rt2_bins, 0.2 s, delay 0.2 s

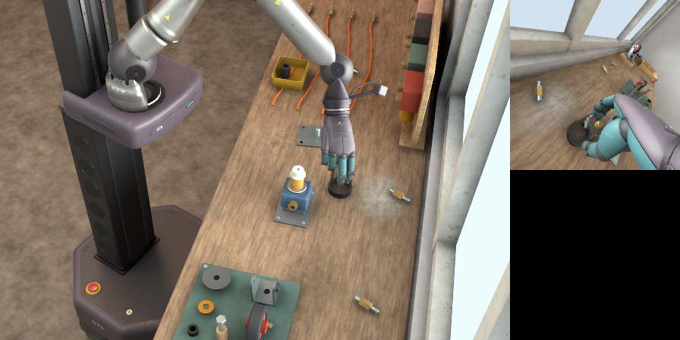R 588 120 72, 0 1 -100, 61 -79 -1, 48, tips 15 15 124, 24 78 125, 7 77 125, -10 40 66, -22 39 59. Base. Camera 1037 -911 1179, -39 58 -71, 82 57 1

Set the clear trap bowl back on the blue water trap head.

0 128 128 147 128 128 139 179 128 132 126 128 122 126 128 123 126 128 128 126 128 128 127 128 128 128
